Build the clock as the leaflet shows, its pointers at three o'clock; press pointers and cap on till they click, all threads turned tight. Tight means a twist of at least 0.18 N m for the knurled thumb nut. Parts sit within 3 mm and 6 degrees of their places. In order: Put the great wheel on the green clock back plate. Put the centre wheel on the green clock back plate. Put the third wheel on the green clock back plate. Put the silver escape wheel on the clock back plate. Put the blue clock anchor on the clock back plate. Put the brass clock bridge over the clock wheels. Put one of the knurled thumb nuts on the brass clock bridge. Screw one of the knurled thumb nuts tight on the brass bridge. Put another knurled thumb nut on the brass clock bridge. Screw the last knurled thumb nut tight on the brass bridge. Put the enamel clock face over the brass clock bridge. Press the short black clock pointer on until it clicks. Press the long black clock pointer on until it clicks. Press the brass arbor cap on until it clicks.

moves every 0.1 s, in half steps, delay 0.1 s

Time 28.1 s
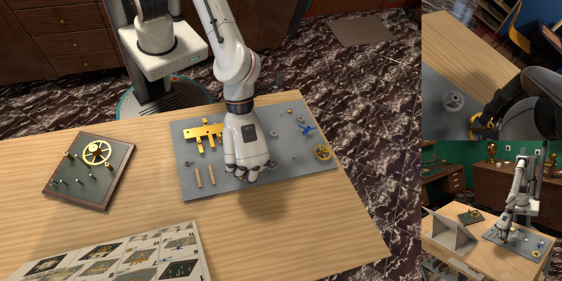C561 R534652316500600500528500404004t521552677i533576678m509579678r486557589l470556580e472541425

hold
Rr500501497l500501498
hold
R499490501m500497499r499502498l500501498
R499478501r499502498
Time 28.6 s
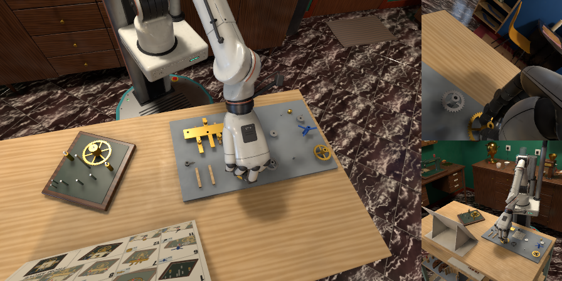C561 R534652316500600500528500404004t521552677i533576678m509579678r486558585l470557577e472541425

R499456501t501505498
R497438500l501500499
R490418502500502500500r500501499
R476410502500506500500t500506499i499496499r500501498l501500499
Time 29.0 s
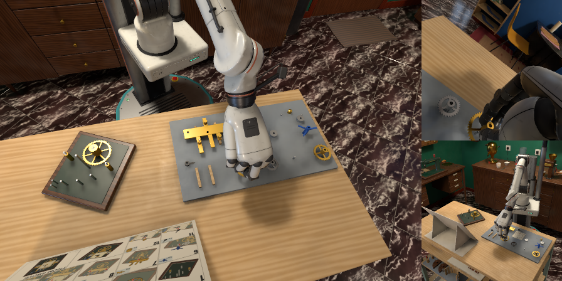C561 R533640316500600500527500404004t522552676i533576678m509579678r486560583l469558575e470538429

R448420502500516500500l500501498
R421442501501524501500r500501498
R402460500501530501500t501506498
R397468500501532501500
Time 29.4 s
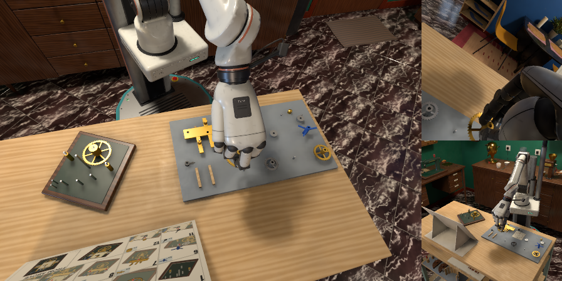C561 R521627316500600500515500401004t521552677i533576679m509579678r486561581l469559574e463535436

R394476500501532501500
R395480501501532501500
R395486501500532503500
R393486501500534503500
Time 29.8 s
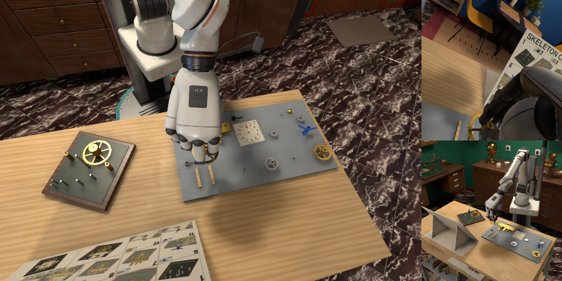C561 R499623315501600500490500400004t522553676i533576679m509579678r486561581l469559573e458533442

R395492501500532503500
R394492500500532503500
R394494500500534503500
R395496501500534503500
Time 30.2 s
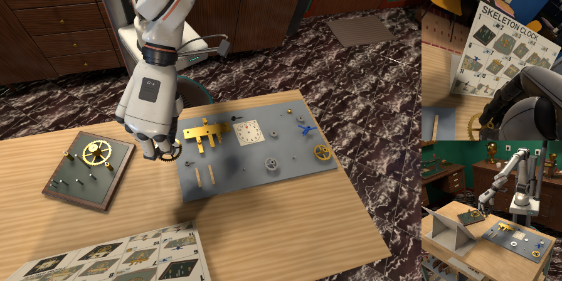C561 R476621315502600499467500406004t522553676i533576679m509579678r486561581l469559573e455532445

R393498501501534504500
R394498500500532503500
R394500500500532503500
R393502501500534503500
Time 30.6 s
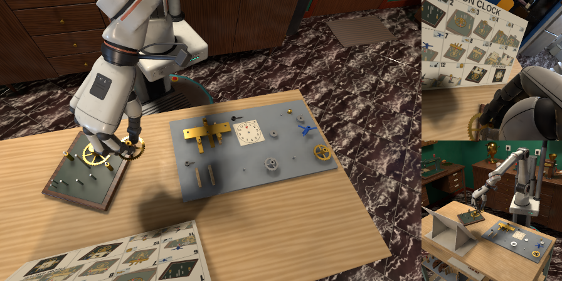C561 R454620314501600499445500417004t522553676i533576679m509579678r486561581l469559573e453532445

R394506500500534503500
R400510500501532501500
R409512501500528503500
R424514501500524503500
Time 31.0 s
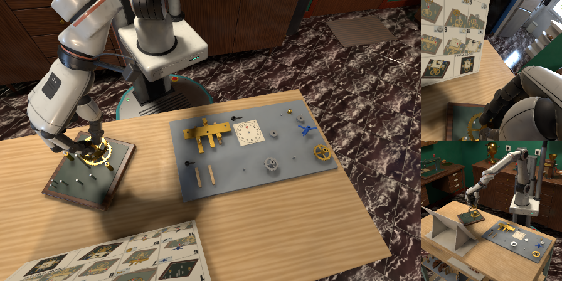C561 R429622314502600499425501434004t522553676i533576679m509579678r486561581l469559573e451533441

R446520501500518503500
R469526500501510504500
R489516500
R497506500
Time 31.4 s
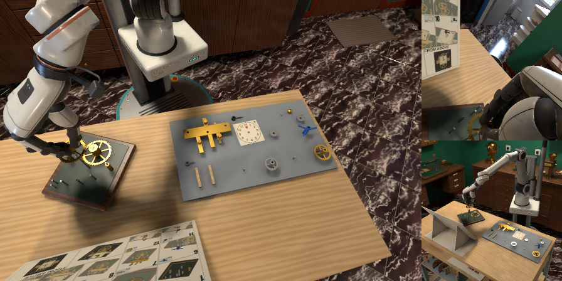C561 R422626314501600500419500441004t522553676i533576679m509579678r486561581l469559573e450534437

hold
hold
hold
R500498503
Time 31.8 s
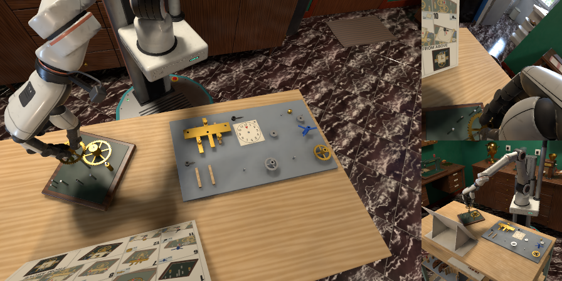C561 R421626314500600500420500441004t522553676i533576679m509579678r486561581l469559573e450534437

hold
R503498503
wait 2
R499498501
hold
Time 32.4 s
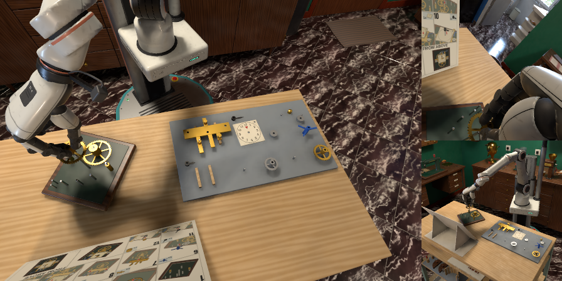C561 R422626314500600500420500441004t522553676i533576679m509579678r486561581l469559573e450534437

R500500503497500500500
R503502503496500501500
R503502503494500503500
R501502501494500503500
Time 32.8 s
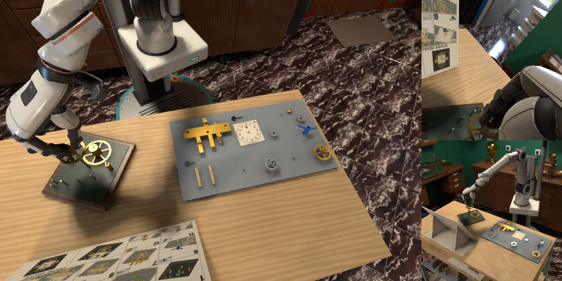C561 R422627314499600497419497441004t522553676i533576679m509579678r486561581l469559573e451534438

R500504503496500504500
R500504503
R501504501
R501504501
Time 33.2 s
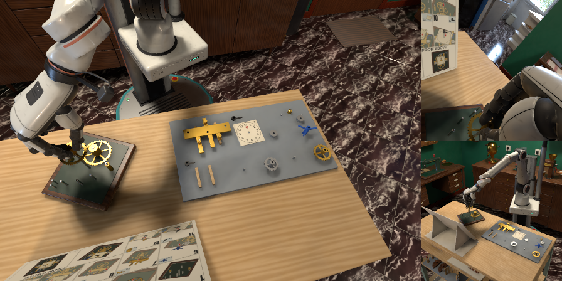C561 R422628314497600496420495441004t522553676i533576679m509579678r486561581l469559573e451534439

R501504501
R499502501
R499506501
R499508501
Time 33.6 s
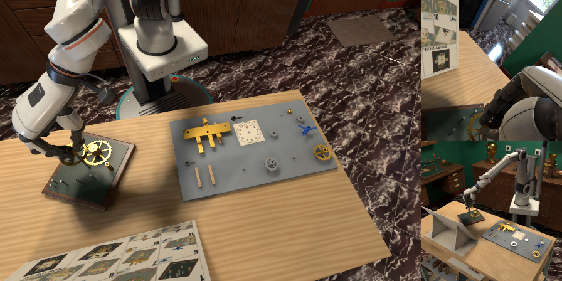C561 R422629314497600496420495441004t522553676i533576679m509579678r486561581l469559573e451534438

R501510501
R501510501
R500510503t500505498
R499510501
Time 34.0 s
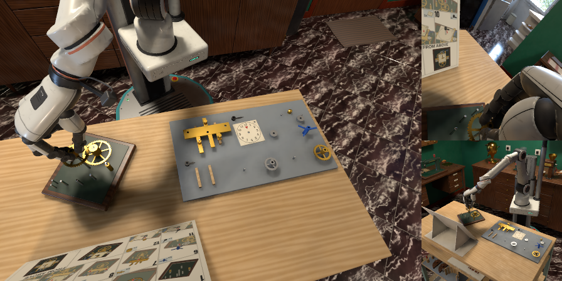C561 R422632314497600496420495441004t522552676i533576679m509579678r486561581l469559573e451534437

R499510501
R500510500
R501508501
R501508501
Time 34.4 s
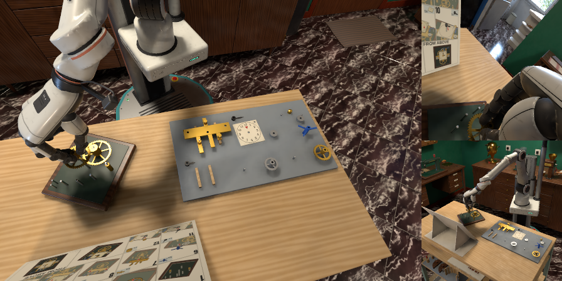C561 R422634314497600496420495441004t521552676i533576678m509579678r486561581l469559573e451534436

R500508503
R499510501
R499510501
R501510501
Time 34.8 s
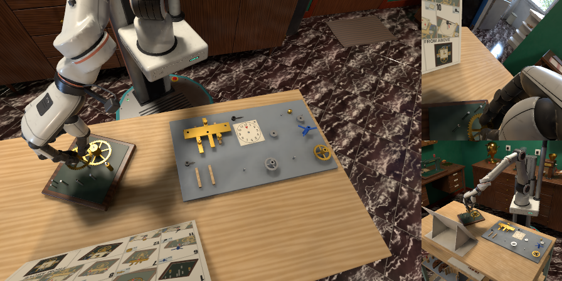C561 R422637314497600496420495441004t521552676i533576678m509579678r486561581l469559573e451534436

R501510501
R500510500
R499510501
R499510501
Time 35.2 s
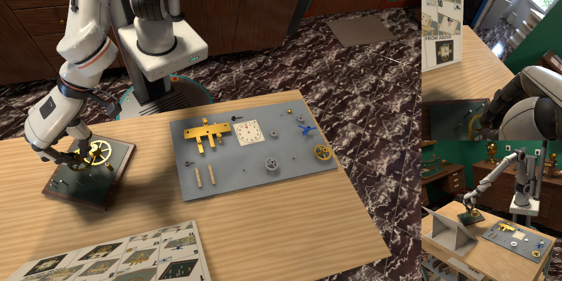C561 R422639314497600496420495441004t521552676i533576678m509579678r486561581l469559573e451535435

R501510501
R501508501
R500508500
R499510501
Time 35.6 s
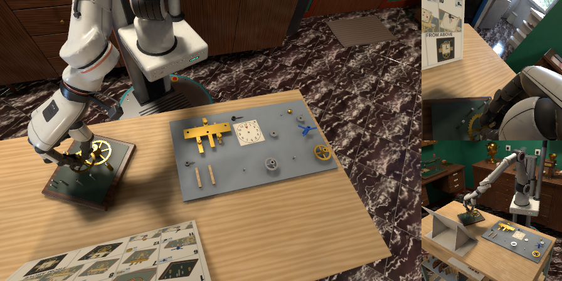C561 R422642314497600496420495441004t521552676i533576678m509579678r486561581l469559573e451535434

R499510501
R500510503
R501510501
R500510500
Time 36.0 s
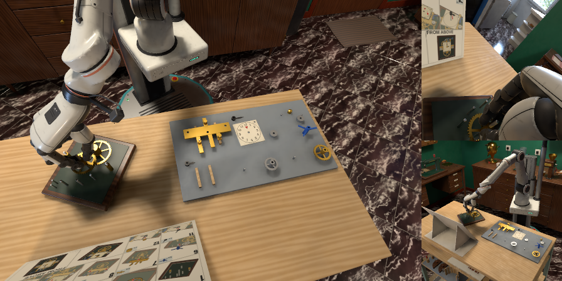C561 R422644314497600496420495441004t521552676i533575678m509579678r486561581l469559573e451535433

R500510500
R499510501
R500510503
R500508500
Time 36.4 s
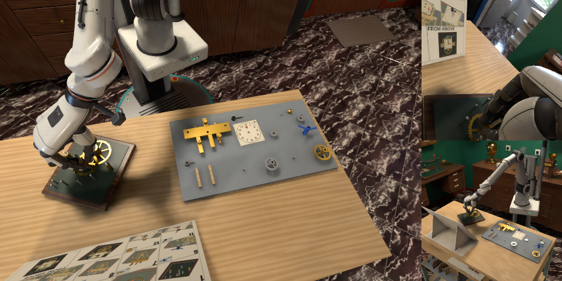C561 R422647314497600496420495441004t521552676i533575678m509579678r486561581l469559573e450536431

R500508500
R500510500
R500508503
R500506503
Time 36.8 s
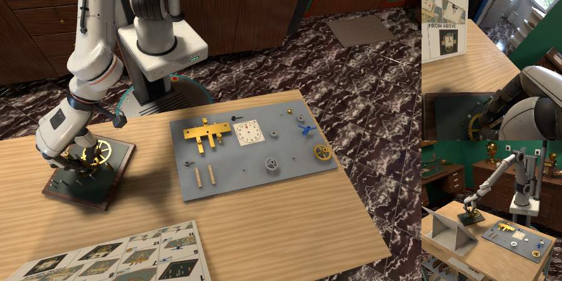C561 R422649314497600496420495441004t521552676i533575678m509578678r486561581l469559573e450536430

R500504500
R500504500
hold
hold
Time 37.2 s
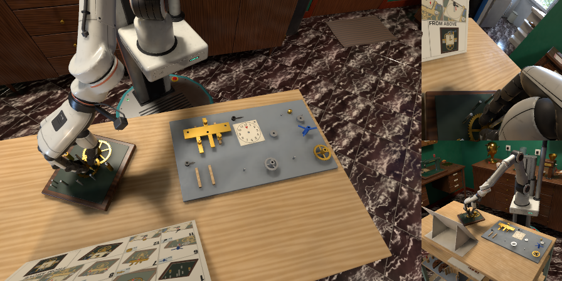C561 R422650314497600496419495441004t521552676i533575678m509578678r486561581l469559573e450536430

hold
Rt500503499i500499499m500499499
Rt500499500i500499500m500499500
Ri500501500m500501500
Rt500499500i500502500m500502500
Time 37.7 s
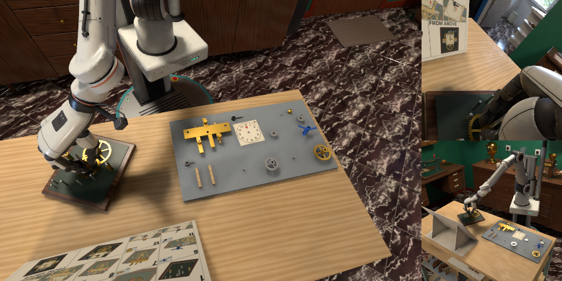C561 R422650314497600496420495441007t521550676i533576678m509579678r486561581l469559573e450536430

Rt500498500i500503500m500503500
Rt500497500i500503500m500503500
Rt500493500i500511500m500507500r500499502l500499502
Rt500496500r500500505l501497507
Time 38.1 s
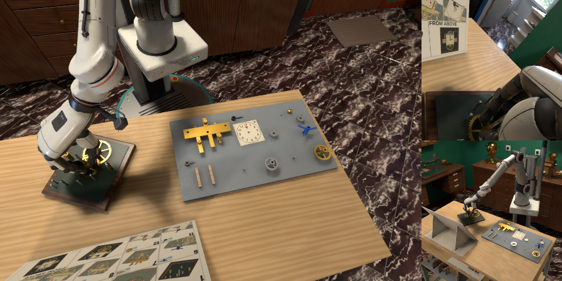C561 R422650314497600496420495441019t521545676i533584678m509585678r486560582l469558575e450536430

Rt501499500r500498508l500499505
Rr500499505l500500502
Rm500501500r500500503l500500502
Rr500500503
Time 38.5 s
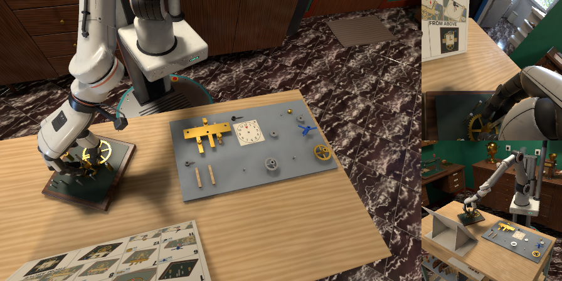C561 R422650314497600496420495441022t522545676i533588678m509588678r486559589l469557580e450536430

Rl501500502
Rr500499502l501500502
Rr500499502l501500502
R500488503l500500502
R500470503r500499502l500499502
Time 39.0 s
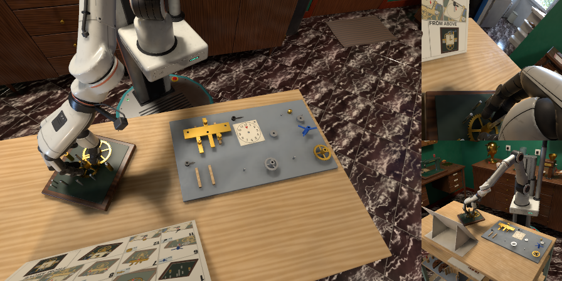C561 R422650314497600496420495441022t522545676i533588678m509588678r486558592l470557583e450536430

R501450501
R501438501l501499501
R500438500
R500452503
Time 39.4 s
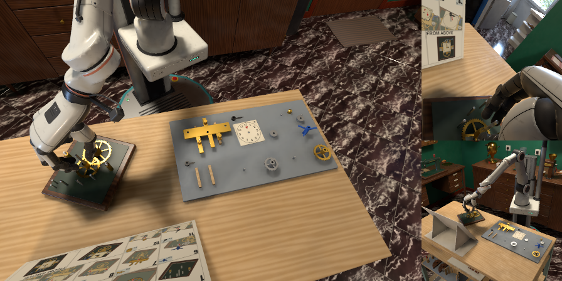C561 R422638314497600495420495441022t522545676i533588678m509588678r486557594l470555585e451534435

R499470501
R499486501
hold
R501498501
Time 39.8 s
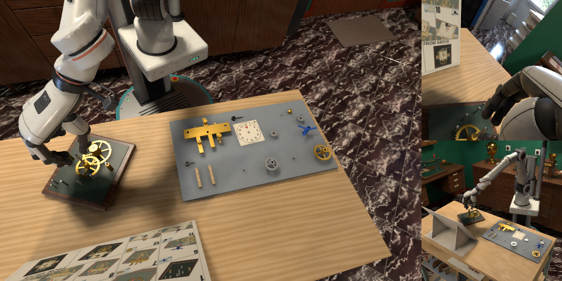C561 R422634314497600496420495441022t522545676i533588678m509588678r486557594l470555585e451534437

hold
hold
hold
Rt499493502i500509502m500495497
Rt499475504i497528504m499480480
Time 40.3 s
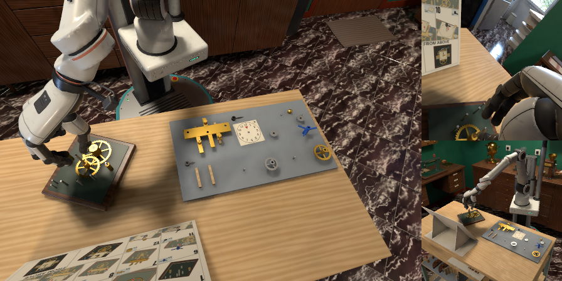C561 R422634314497600496420495441023t522545676i533589678m509588677r486557594l470555585e451534437

Rt500458502i495542502m499472453
Rt501455498i492541497m499485444
Rt501467495i492530494m501498458
Rt500482496i493516496m501501479
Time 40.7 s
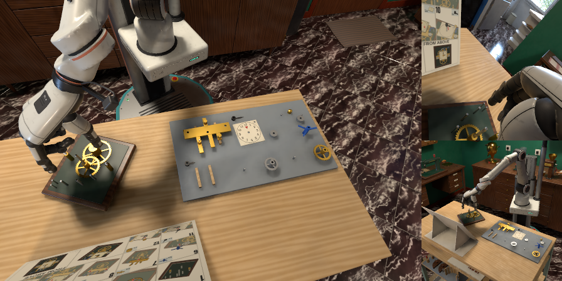C561 R422634314497600496420495441082t521496678i526638680m507562620r486557594l470555585e451534437

Rt500492498m501499491
hold
Ri500502499
R504500501t500502501i500497501
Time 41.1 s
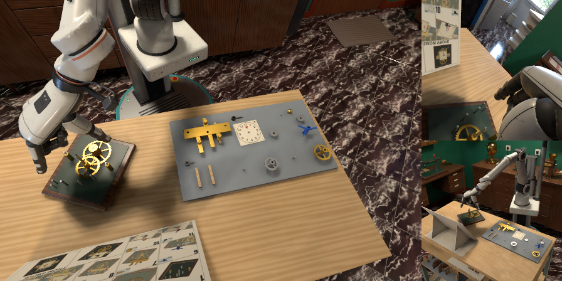C561 R422634314497600496420495441098t522484675i521645677m509562606r486557594l470555585e451534437

R523500503t500508502i500492501
R545500505t500512501i500490500
R571500508500496500500t500513501i500490500
R589502509500494500500i500490499
